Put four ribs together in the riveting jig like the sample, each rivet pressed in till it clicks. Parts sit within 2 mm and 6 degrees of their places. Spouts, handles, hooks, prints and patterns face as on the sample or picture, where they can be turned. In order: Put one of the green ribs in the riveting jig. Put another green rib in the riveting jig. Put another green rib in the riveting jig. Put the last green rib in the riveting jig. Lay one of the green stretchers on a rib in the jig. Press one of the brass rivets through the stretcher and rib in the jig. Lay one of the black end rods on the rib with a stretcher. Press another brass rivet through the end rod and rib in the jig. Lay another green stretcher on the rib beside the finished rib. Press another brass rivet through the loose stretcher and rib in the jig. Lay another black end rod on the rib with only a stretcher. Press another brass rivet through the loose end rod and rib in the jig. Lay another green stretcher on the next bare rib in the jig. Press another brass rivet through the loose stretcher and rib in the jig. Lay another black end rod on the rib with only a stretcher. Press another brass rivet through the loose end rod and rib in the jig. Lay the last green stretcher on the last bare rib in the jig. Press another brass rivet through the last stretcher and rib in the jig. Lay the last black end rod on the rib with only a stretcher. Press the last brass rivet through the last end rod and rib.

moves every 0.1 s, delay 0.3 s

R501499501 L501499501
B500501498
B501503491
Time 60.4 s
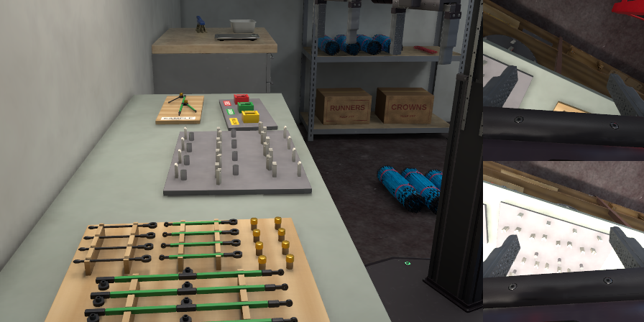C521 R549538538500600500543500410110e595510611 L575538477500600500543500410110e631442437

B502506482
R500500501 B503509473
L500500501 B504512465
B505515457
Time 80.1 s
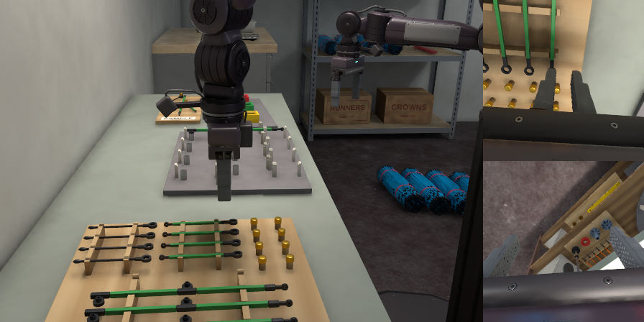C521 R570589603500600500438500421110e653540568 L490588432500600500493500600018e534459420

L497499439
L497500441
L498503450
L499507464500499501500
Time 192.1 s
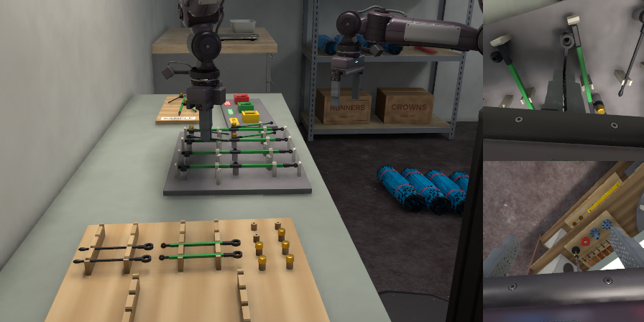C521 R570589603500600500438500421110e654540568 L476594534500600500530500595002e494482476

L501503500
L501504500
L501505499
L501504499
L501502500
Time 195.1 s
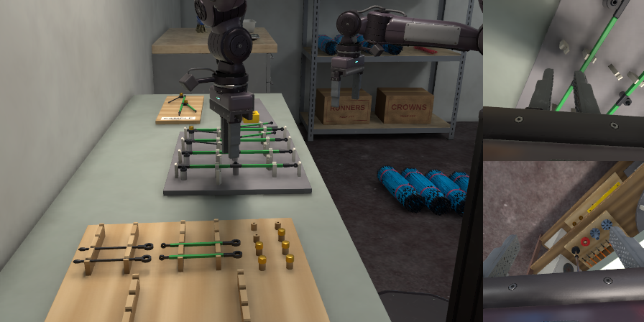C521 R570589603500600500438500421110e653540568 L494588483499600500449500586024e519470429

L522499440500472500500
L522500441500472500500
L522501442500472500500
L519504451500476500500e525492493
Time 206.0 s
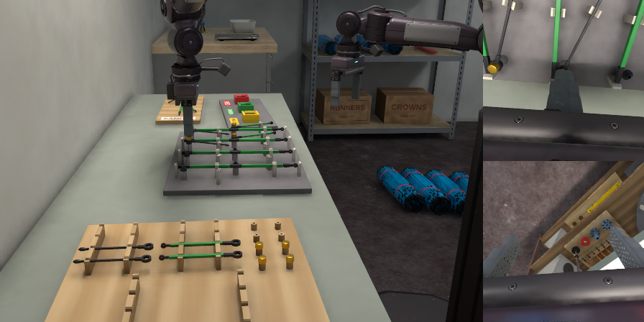C521 R570589603500600500438500421110e654540568 L465593537500600500504500400000e494484481

L501505500
L502508500
L502511500
L502513500
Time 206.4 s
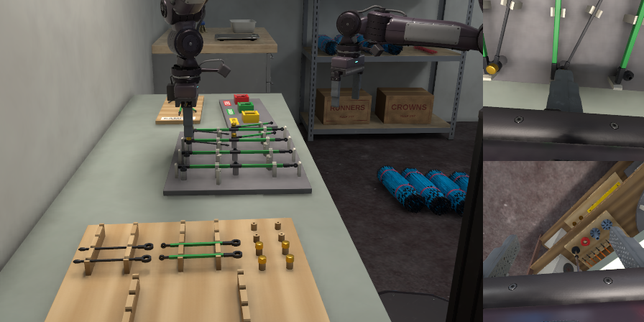C521 R570589603500600500438500421110e654540568 L465593537500600500504500400000e495485481

hold
hold
hold
L502507500
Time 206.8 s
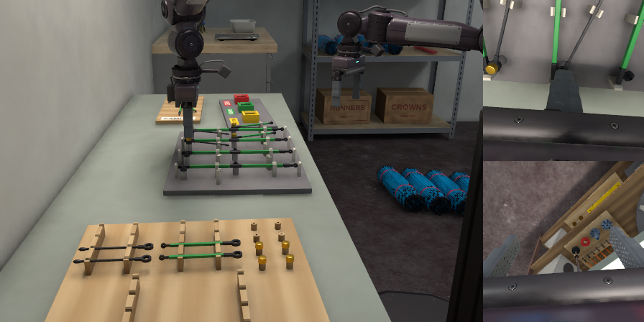C521 R570589603500600500438500421110e653540568 L465594537499600500504500400000e495485482

L502500500
L502498500
hold
hold
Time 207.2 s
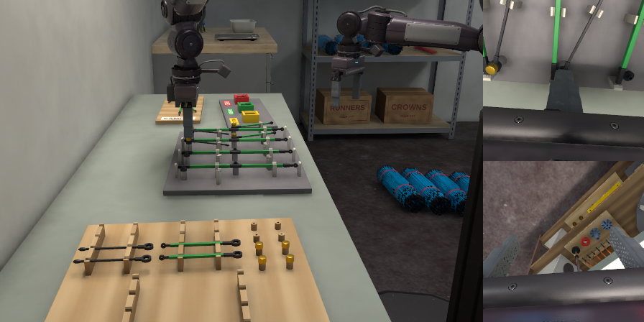C521 R570589603500600500438500422110e653540568 L465594537500600499504499400000e495485482

hold
hold
hold
hold
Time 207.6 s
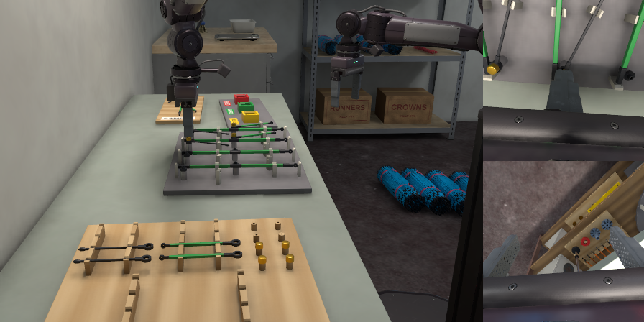C521 R570589603500600500438500422110e654540568 L465593537500600500504500400000e494485481

hold
hold
L501497499
L501495499
L501491500
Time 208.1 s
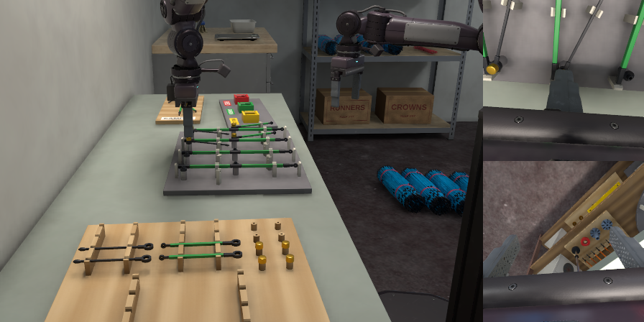C521 R570589603500600500438500421110e654540568 L465593537500600500504500400000e495485481

L502489498500500500518
L503490488
L505493476
L507496461500499500500
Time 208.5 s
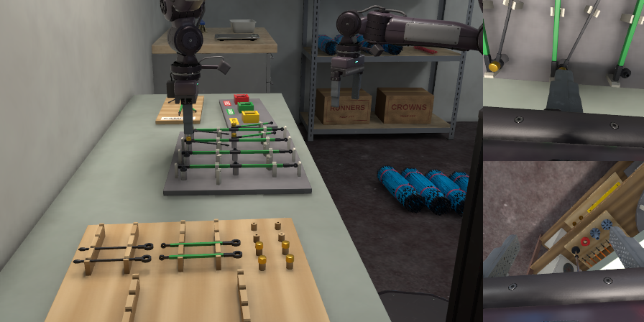C521 R570589603500600500438500421110e654540568 L465590536500600500504500400000e494483479

L509498448e508490458
L511500440e513489453
L511499439e518490452
L511499439500499500500e520489456
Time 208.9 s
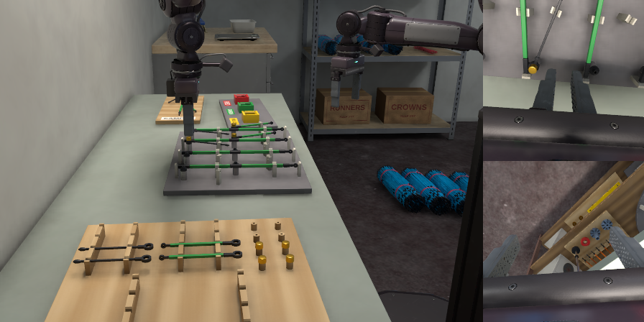C521 R570589603500600500438500421110e654540568 L468588520500600500505500400018e497480464

L511500439
L510499439
L511499439
L511499439500499500500
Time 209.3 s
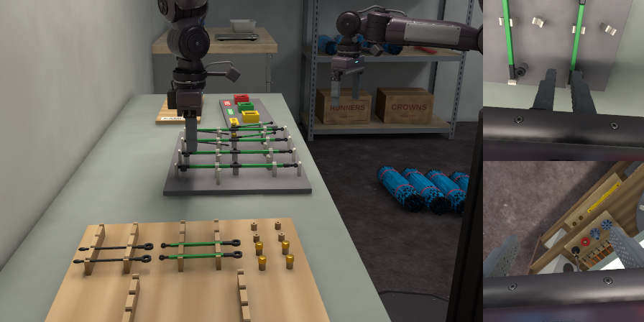C521 R570589603500600500438500421110e653540568 L472589493500600500506500400018e506475443

L510499439
L510499439
L511499439499499500500
L511499439
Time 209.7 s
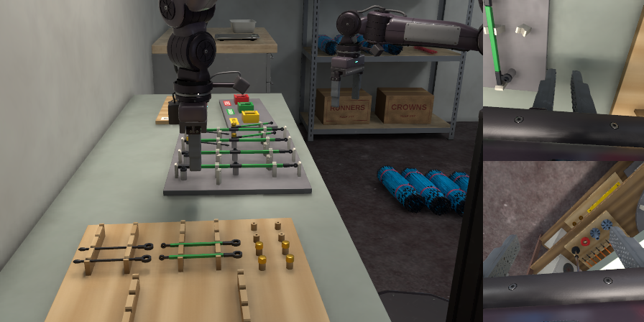C521 R570589603500600500438500421110e653540568 L477588465500600500507500400018e519470429

L511500440500499500500
L510500440
L509501444e514496492
L508504457
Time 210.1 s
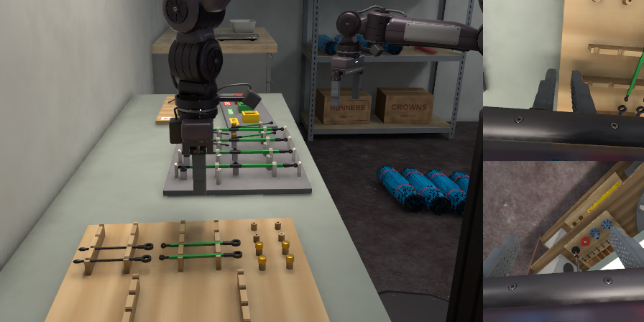C521 R570589603500600500438500421110e653540568 L481589438500600500508500400018e530464421

L505507472
L503509485
L501509495
L501506500
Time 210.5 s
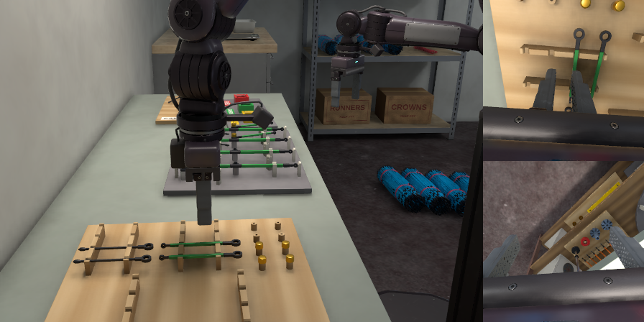C521 R570589603500600500438500421110e653540568 L484591419500600500508500400018e533463419

L502502500
L502500500
hold
hold
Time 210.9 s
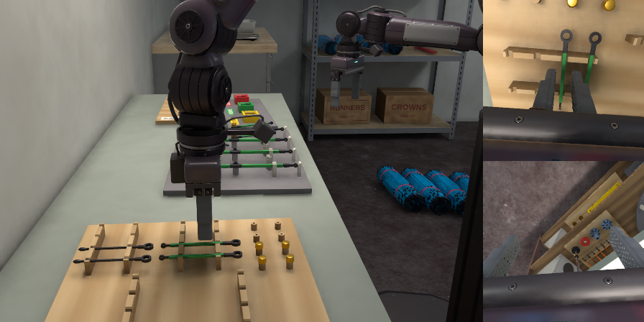C521 R570589603500600500438500422110e653540568 L484594417500600500508500400018e531464420

hold
hold
L501499501
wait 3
L501501501
L501504501
